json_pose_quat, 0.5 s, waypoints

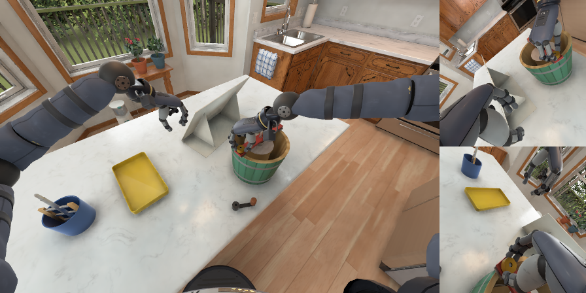R 518 -94 223, 0 0 -100, 45 89 0, 22, tips 15 27 124, 24 64 125, 6 64 125, -10 43 56, -22 42 51. L 569 133 293, 0 0 -100, -64 77 0, 34, tips 15 -23 124, 23 -71 126, 6 -71 126, -10 -40 67, -22 -39 60. Base. Head -2 48. Camera 129 -3 663, 67 -2 -74, -4 -100 0
{"right": {"position": [0.518, -0.094, 0.223], "rotation": [0.000, 0.230, 0.973, -0.002], "gripper": 0.022, "thumb": [0.015, 0.027, 0.124], "index": [0.024, 0.064, 0.125], "middle": [0.006, 0.064, 0.125], "ring": [-0.010, 0.043, 0.056], "little": [-0.022, 0.042, 0.051]}, "left": {"position": [0.569, 0.133, 0.293], "rotation": [0.001, -0.341, 0.940, 0.001], "gripper": 0.034, "thumb": [0.015, -0.023, 0.124], "index": [0.023, -0.071, 0.126], "middle": [0.006, -0.071, 0.126], "ring": [-0.010, -0.040, 0.067], "little": [-0.022, -0.039, 0.060]}, "base": [0.000, 0.000, 0.000], "head": [-0.037, 0.837]}

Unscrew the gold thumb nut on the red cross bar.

{"right": {"rotation": [0.000, -0.156, 0.988, -0.002], "gripper": 0.007, "thumb": [0.016, 0.040, 0.121], "index": [0.023, 0.057, 0.123], "middle": [0.006, 0.057, 0.122], "little": [-0.021, 0.041, 0.052]}, "left": {"position": [0.569, 0.134, 0.293], "thumb": [0.015, -0.022, 0.124], "index": [0.023, -0.072, 0.126], "middle": [0.006, -0.072, 0.125], "little": [-0.021, -0.039, 0.059]}}
